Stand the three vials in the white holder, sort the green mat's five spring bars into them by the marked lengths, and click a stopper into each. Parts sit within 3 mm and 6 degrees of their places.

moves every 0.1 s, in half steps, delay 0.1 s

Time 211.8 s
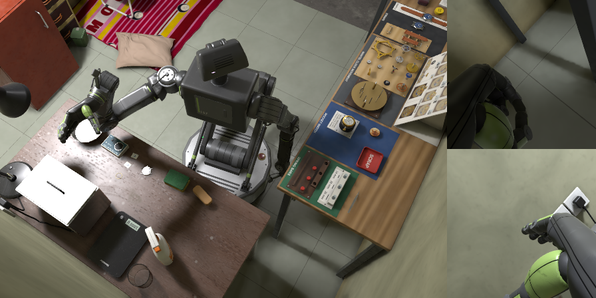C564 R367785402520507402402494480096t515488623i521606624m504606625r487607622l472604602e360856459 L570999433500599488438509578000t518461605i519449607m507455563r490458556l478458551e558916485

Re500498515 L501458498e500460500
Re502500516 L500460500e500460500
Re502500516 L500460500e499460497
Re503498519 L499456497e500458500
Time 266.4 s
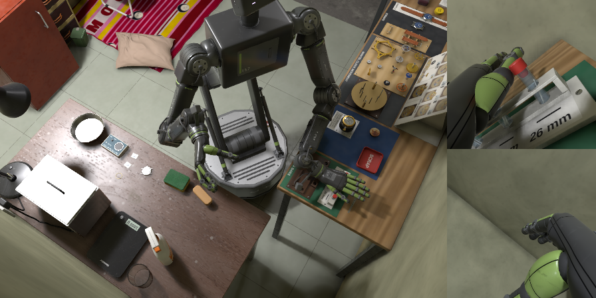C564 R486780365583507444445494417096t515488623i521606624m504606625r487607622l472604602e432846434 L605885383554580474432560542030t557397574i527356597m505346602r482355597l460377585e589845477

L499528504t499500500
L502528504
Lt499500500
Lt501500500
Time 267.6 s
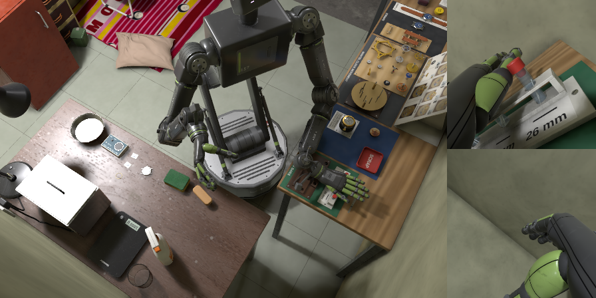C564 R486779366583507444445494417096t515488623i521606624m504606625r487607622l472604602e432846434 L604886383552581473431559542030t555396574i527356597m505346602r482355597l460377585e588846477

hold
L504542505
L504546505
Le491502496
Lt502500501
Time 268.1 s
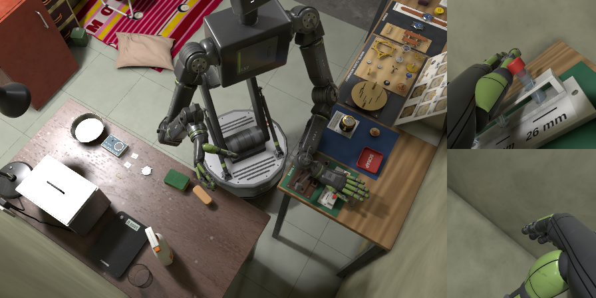C564 R486779366583507444445494417096t515488623i521606624m504606625r487607622l472604602e432846434 L604886383552581473431559542029t553396574i527356597m505346602r482355597l460377585e588846476

hold
hold
Lt501500500
L504546505
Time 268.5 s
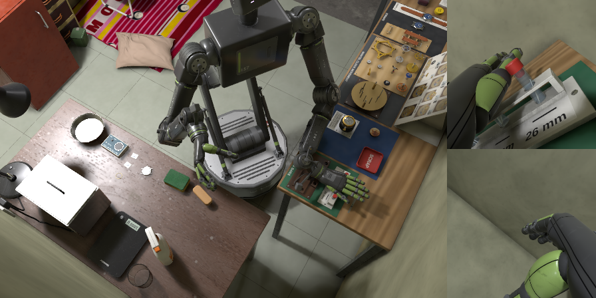C564 R486779366583507444445494417096t515488623i521606624m504606625r487607622l472604602e432846434 L604886383552581473431559542030t555396575i527356597m505346602r482355597l460377585e589845476

L504548505
Lt501500500
hold
Lt499500500
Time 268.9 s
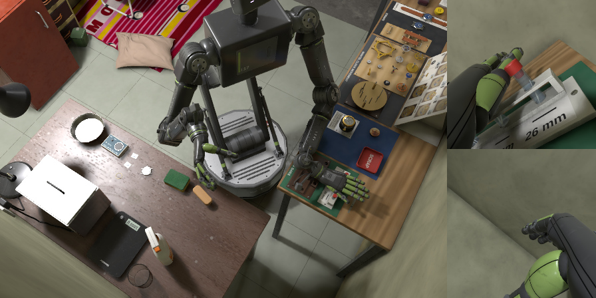C564 R486779366583507444445494417096t515488623i521606624m504606625r487607622l472604602e432846434 L604886382552581473431559542030t557397574i527356597m505346602r482355597l460377585e589845476

Lt497499500
hold
L504538505t496498500
L504514505t501500500
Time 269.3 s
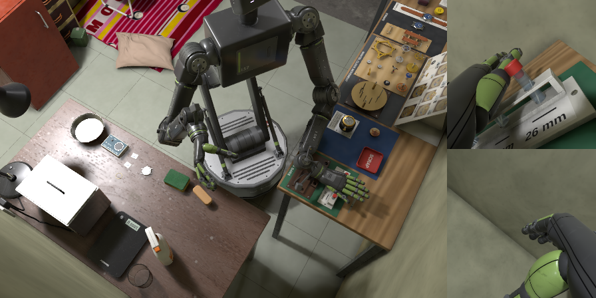C564 R486779366583507444445494417096t515488623i521606624m504606625r487607622l472604602e432846434 L604886383552581473431558542029t554396575i527356597m505346602r482355597l460377585e589845476

L506492512
L516474523
L526468540t502501500
L534480556499500494500t501500500
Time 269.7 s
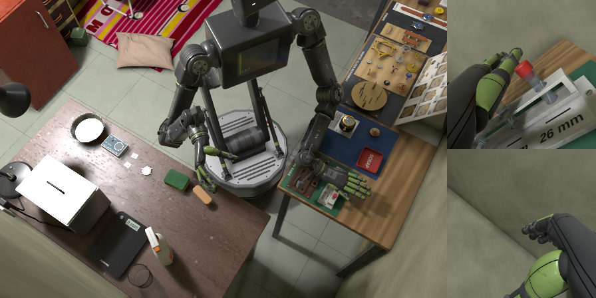C564 R487780364583507444445494417096t515488623i521606624m504606625r487607622l472604602e432846434 L607882387553581474431559543030t556396574i527356597m505346602r482355597l460377585e594846481

L531500556t499500500
L520518534t499500500
L508526510t498499500
L500526500t500499500
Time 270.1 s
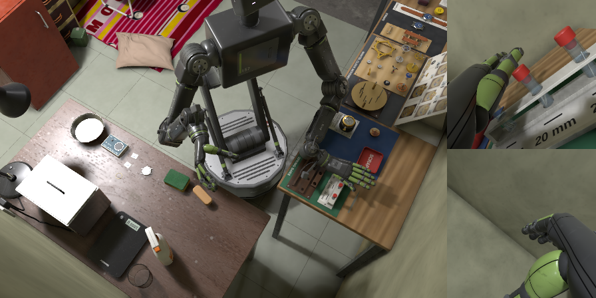C564 R487780365583507444445494417096t515488623i521606624m504606625r487607622l472604602e432846434 L612885394554580474432560543030t556396574i527356597m505346602r482355597l460377585e598847487

L499524502e495500497
L499528504t499500500
L502536504t499500500
L502546504
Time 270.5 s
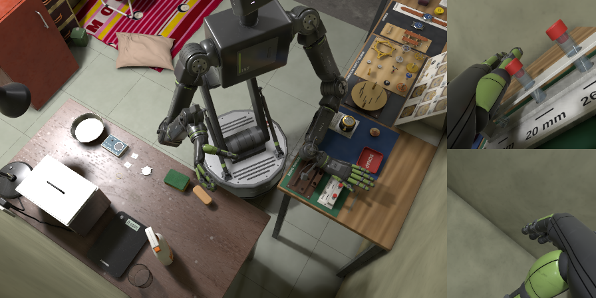C564 R486779365583507444445494417096t515488623i521606624m504606625r487607622l472604602e432846434 L611885394555579473432561542030t555396574i527356597m505346602r482355597l460377585e598847487

L504550505t501500500
L503550507t501500500
Lt501500500
hold
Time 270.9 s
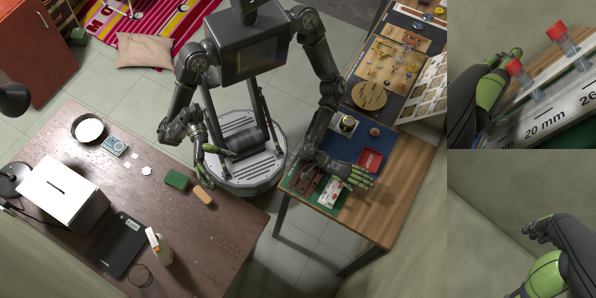C564 R486779366583507444445494417096t515488623i521606624m504606625r487607622l472604602e432846434 L611886394553580473432560542030t556396574i527356597m505346602r482355597l460377585e598847486

L505550506
L505538506t499500500
L504514505
L505486503t501500500
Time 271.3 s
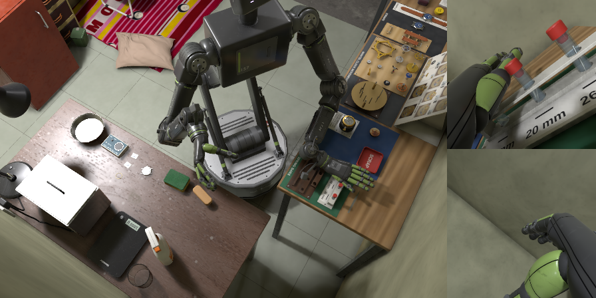C564 R486780365583507444445494417096t515488623i521606624m504606625r487607622l472604602e432846434 L611886394553581474431558543030t555396574i527356597m505346602r482355597l460377585e598847487

L500456503t501500500
L485430504500504497500e518484498
L460424509504510505500e521484498
L436430514506514512500t501500500e511490498
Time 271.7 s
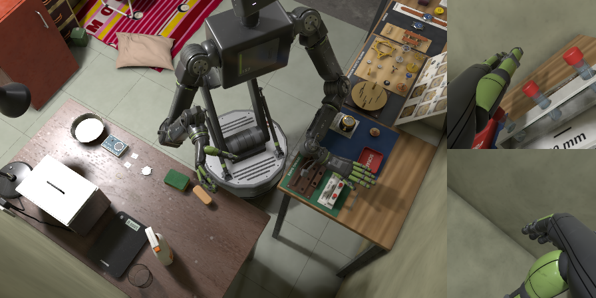C564 R487780364583507444445494417096t515488623i521606624m504606625r487607622l472604602e432846434 L609876394552581474432558545030t556396574i527356597m505346602r482355597l460377585e601846487

L419442514510520517500e501496496
L410444513511524520500t499500500e495496489
L408448513512524521500t497499500e490498483
L415452514512520518500t496499500e484498477
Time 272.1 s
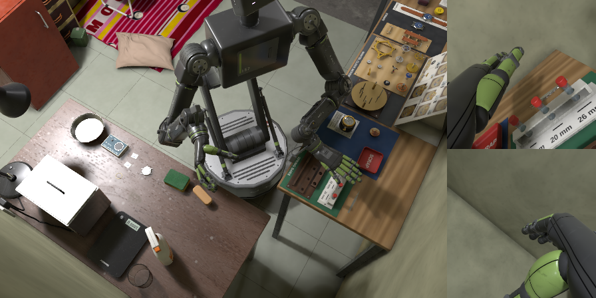C564 R486780365583507444445494417096t515488623i521606624m504606625r487607622l472604602e432846434 L588863397535590473434544561030t557396574i527356597m505346602r482355597l460377585e601844485

L430460512510518514500t496499500
L454474509506512509500t501500500
L479486505
L496496502500502503500
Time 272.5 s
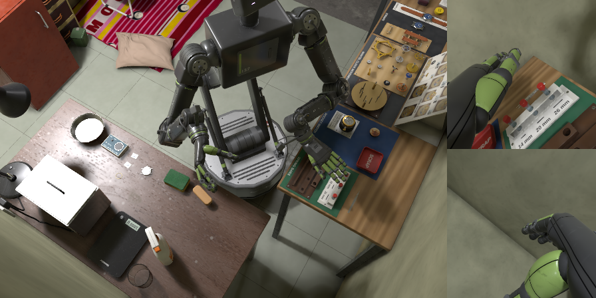C564 R486780365583507444445494417096t515488623i521606624m504606625r487607622l472604602e432846434 L577857399526593475438536569029t554396574i527356597m505346602r482355597l460377585e599844482

hold
hold
hold
hold
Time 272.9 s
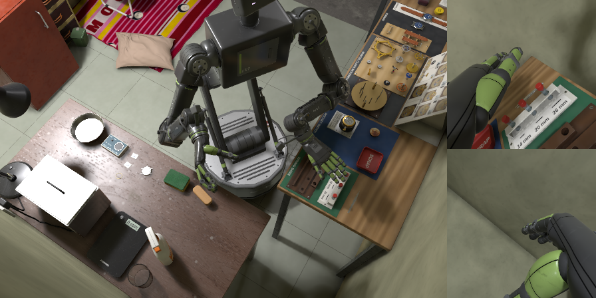C564 R487780365583507444445494417096t515488623i521606624m504606625r487607622l472604602e432846434 L577857398525593475438536570030t556396574i527356597m505346602r482355597l460377585e599844482

hold
hold
hold
hold
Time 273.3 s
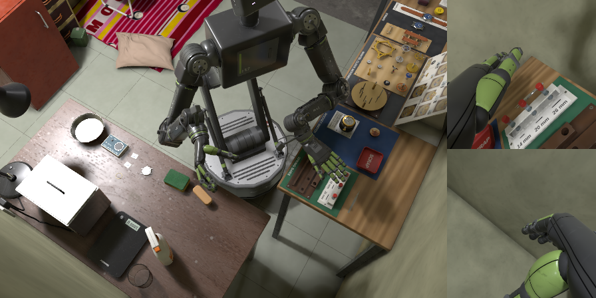C564 R486780365583507444445494417096t515488623i521606624m504606625r487607622l472604602e432846434 L577857398525593475438536570030t556396574i527356597m505346602r482355597l460377585e599844482

hold
hold
hold
hold
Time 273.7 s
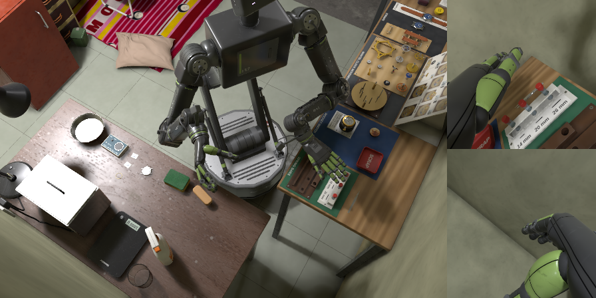C564 R486780365583507444445494417096t515488623i521606624m504606625r487607622l472604602e432846434 L577857398525593475438536570030t556396574i527356597m505346602r482355597l460377585e599844482

done
